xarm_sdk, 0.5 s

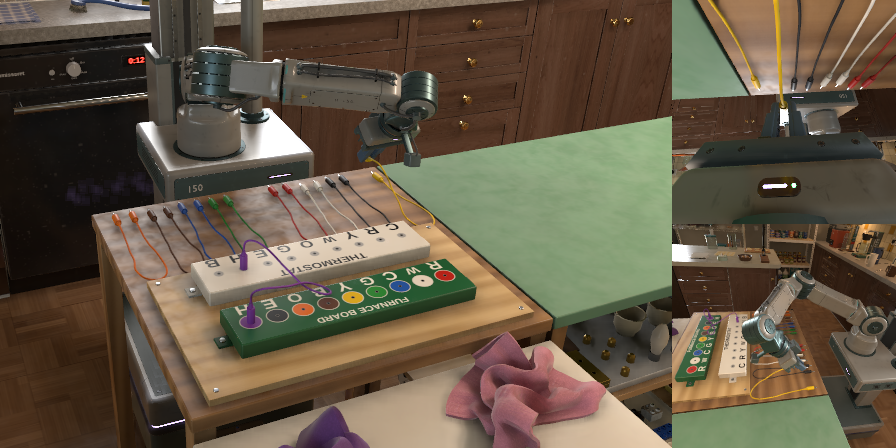R 446 209 80, -63 -7 -77, 11 -99 1, 11. Base. Camera 1795 -504 770, -79 38 -49, 41 91 5
arm.set_servo_cartesian([445.5, 208.8, 80.4, 179.6, 39.6, 5.8])
arm.set_gripper_position(85)
base.move(0.0, 0.0, 0.0)

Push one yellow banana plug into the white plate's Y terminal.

arm.set_servo_cartesian([512.3, 169.4, 96.1, 179.9, 14.4, 5.4])
arm.set_gripper_position(0)
